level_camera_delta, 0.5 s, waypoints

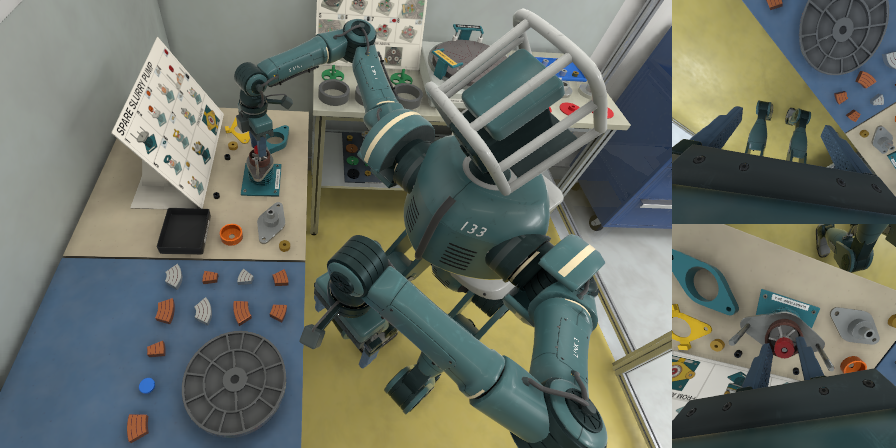R -153 761 843, 1 100 0, 53 -1 -85, 34. L 61 643 272, 0 100 0, -61 0 79, 110. Base. Camera 889, 6 79 61, 100 -8 0

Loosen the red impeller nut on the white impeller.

R500500500501634501500 L500500500 B500500500
